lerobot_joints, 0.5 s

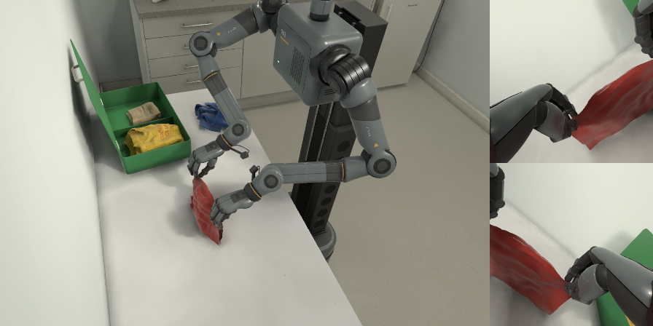R joints 67 23 -113 102 4 -83 127, 478 66 114, 30 0 -95, 95 1 30, 0, tips 17 42 122, 24 58 124, 6 59 124, -13 54 121. L joints -23 32 -19 116 -12 -35 42, 472 277 112, 30 0 -95, -95 -1 -30, 0, tips 17 -42 121, 25 -59 123, 6 -59 123, -13 -56 121. Torso joints 747. Base. Camera 724 977 1106, -30 -65 -70, -93 38 5
{"right_j1.pos": 67.4, "right_j2.pos": 22.8, "right_j3.pos": -113.0, "right_j4.pos": 101.8, "right_j5.pos": 4.5, "right_j6.pos": -82.5, "right_j7.pos": 127.5, "right_grip.pos": 0, "right_thumb_x.pos": 17.2, "right_thumb_y.pos": 42.1, "right_thumb_z.pos": 121.6, "right_index_x.pos": 24.5, "right_index_y.pos": 57.6, "right_index_z.pos": 123.8, "right_middle_x.pos": 5.6, "right_middle_y.pos": 59.1, "right_middle_z.pos": 124.0, "right_ring_x.pos": -13.2, "right_ring_y.pos": 54.4, "right_ring_z.pos": 121.2, "left_j1.pos": -23.1, "left_j2.pos": 32.1, "left_j3.pos": -19.1, "left_j4.pos": 116.3, "left_j5.pos": -11.9, "left_j6.pos": -35.1, "left_j7.pos": 41.8, "left_grip.pos": 0, "left_thumb_x.pos": 17.2, "left_thumb_y.pos": -42.3, "left_thumb_z.pos": 121.0, "left_index_x.pos": 24.6, "left_index_y.pos": -58.5, "left_index_z.pos": 123.4, "left_middle_x.pos": 5.6, "left_middle_y.pos": -58.9, "left_middle_z.pos": 123.4, "left_ring_x.pos": -13.4, "left_ring_y.pos": -56.3, "left_ring_z.pos": 121.0, "t1.pos": 747.0, "forward.pos": 0.0, "left.pos": 0.0, "turn_left.pos": 0.0}

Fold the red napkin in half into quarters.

{"right_j1.pos": 62.7, "right_j2.pos": 18.9, "right_j3.pos": -117.8, "right_j4.pos": 101.6, "right_j5.pos": -1.7, "right_j6.pos": -89.6, "right_j7.pos": 132.4, "right_grip.pos": 0, "right_thumb_x.pos": 19.1, "right_thumb_y.pos": 53.4, "right_thumb_z.pos": 117.4, "right_index_x.pos": 23.5, "right_index_y.pos": 49.5, "right_index_z.pos": 120.8, "right_middle_x.pos": 5.6, "right_middle_y.pos": 55.0, "right_middle_z.pos": 122.4, "right_ring_x.pos": -13.3, "right_ring_y.pos": 54.8, "right_ring_z.pos": 121.2, "left_j1.pos": -33.7, "left_j2.pos": 24.9, "left_j3.pos": -17.0, "left_j4.pos": 115.4, "left_j5.pos": -22.2, "left_j6.pos": -23.4, "left_j7.pos": 41.9, "left_grip.pos": 0, "left_thumb_x.pos": 19.1, "left_thumb_y.pos": -52.5, "left_thumb_z.pos": 116.9, "left_index_x.pos": 24.6, "left_index_y.pos": -52.8, "left_index_z.pos": 121.7, "left_middle_x.pos": 5.6, "left_middle_y.pos": -55.8, "left_middle_z.pos": 122.2, "left_ring_x.pos": -13.5, "left_ring_y.pos": -56.3, "left_ring_z.pos": 121.1, "t1.pos": 747.2, "forward.pos": 0.0, "left.pos": 0.0, "turn_left.pos": 0.0}
